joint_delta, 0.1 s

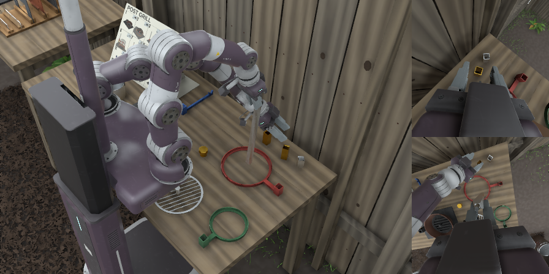R joints 5 -7 10 122 0 38 0, 392 -217 380, 29 -2 -96, -9 -100 -1, 16. L joints -34 68 3 72 -69 -19 51, 560 -229 133, 38 -62 -69, -85 -53 1, 50. Torso joints 702. Base. Camera -490 -964 1427, 46 51 -73, 74 -67 0

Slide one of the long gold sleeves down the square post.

R500497499501500501500490 L501536518462544493452500 B500500500
